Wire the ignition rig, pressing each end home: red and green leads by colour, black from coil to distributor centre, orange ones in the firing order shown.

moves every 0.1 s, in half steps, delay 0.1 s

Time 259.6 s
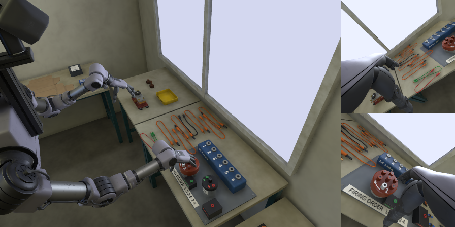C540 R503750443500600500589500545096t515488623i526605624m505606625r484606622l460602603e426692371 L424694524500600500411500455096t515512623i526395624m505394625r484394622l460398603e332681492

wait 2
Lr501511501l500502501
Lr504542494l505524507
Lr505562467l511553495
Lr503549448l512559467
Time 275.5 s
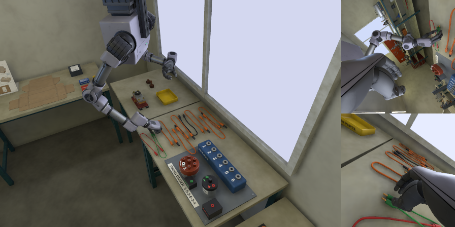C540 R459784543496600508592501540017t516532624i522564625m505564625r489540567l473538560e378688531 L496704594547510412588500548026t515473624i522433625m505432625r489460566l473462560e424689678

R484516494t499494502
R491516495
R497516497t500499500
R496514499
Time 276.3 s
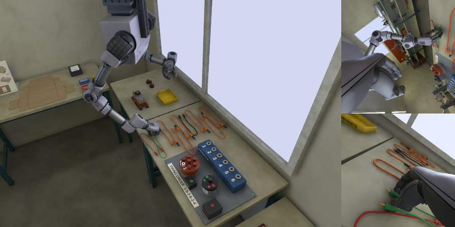C540 R457787542496600508592501540017t515530625i522562626m505562624r489540567l473538560e378688531 L495704594547510412588500548026t515473624i522433625m505432625r489460566l473462560e424689678

Rt499506500i499494500m500497501
Rt499507499i499493499m500496500
Rt499509499i499494499m500496500
Rt499504499i500499499m500496501
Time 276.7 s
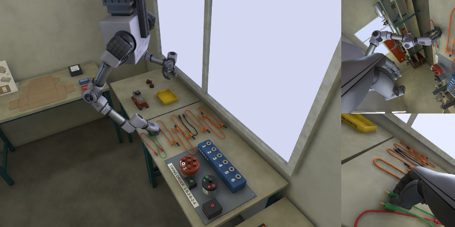C540 R457787542495600508592501540011t516532625i521556626m505559625r489540567l473538560e378688531 L495704594547510412588500548026t515473624i522433625m505432625r489460566l473462560e424689678

Ri500499499m500496501
Rm500496501
Rt500511497i500495498m500499499r500500499l500500499
Rt501518495i499492498m500497498r500500497l500500497
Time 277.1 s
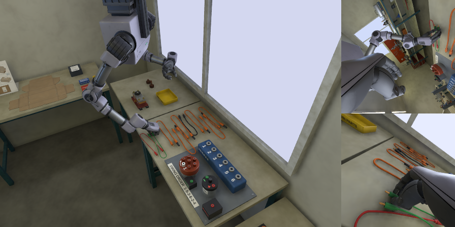C540 R457787542495600508592501540009t516531625i521555625m505554625r489540567l473538560e378688531 L496704594547510412588500548026t515473624i522433625m505432625r489460566l473462560e424689678

Rt501524493i499490497m500495497
R500514503t501522493r500500497l500500497
Rr500500497l500500498
Rr500500497l500500498
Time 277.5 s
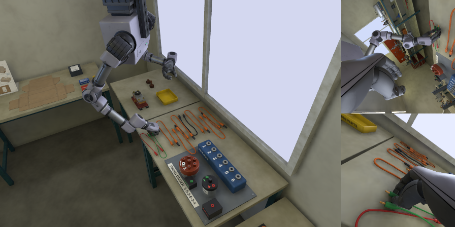C540 R457787542495600508592502540006t516533625i521555626m505554624r489540563l473538557e377688531 L495704594547510412588500548026t515473624i522433625m505432625r489460566l473462560e424689678

hold
Rr500500497l500500498
hold
Rr500501497l500501498
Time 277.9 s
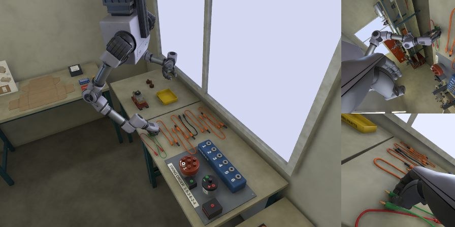C540 R457787542495600508592502540006t516533625i521555626m505554624r489540559l473538554e377688531 L495704594547510412588500548026t515473624i522433625m505432625r489460566l473462560e424689678

hold
R500506503t501520494m500496498r500501498l500501498
R500492500500500500500t501519494i499491497r500501499
R500476500t501517494i499492497r500501499l500501499
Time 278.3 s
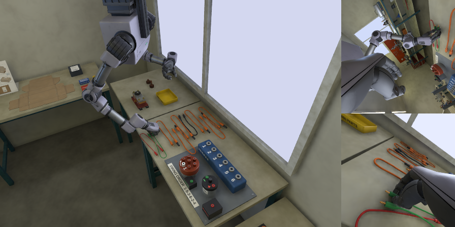C540 R457787542495600508592502540006t515534625i521555626m505554624r488541557l473539552e377688531 L496704594547510412588500548026t515473624i522433625m505432625r489460566l473462560e424689678

R500462500t502515495r500501499l500501499
R500454500500494497500 L500508500
R500452500500484494500t502514496r500501500l500501500 L503520500503502500500
R498446499499476489500 L506534500506502500500
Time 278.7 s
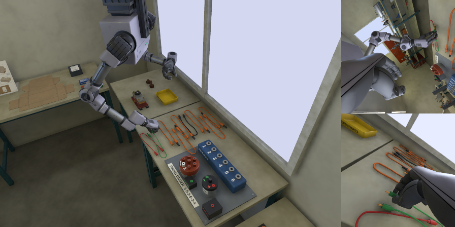C540 R456779542496600507591501542006t515535625i521555626m505555625r488543556l472540551e374686529 L495705594547510412588500547026t515473624i522433625m505432625r489460566l473462560e424689678

R499440502499470486500 L508542499506502500500
R497436503499466486500m500495498 L506546500507502501500
R500436503500464484500 L506546500507502501500
R502436504500464484500 L506546500507502501500
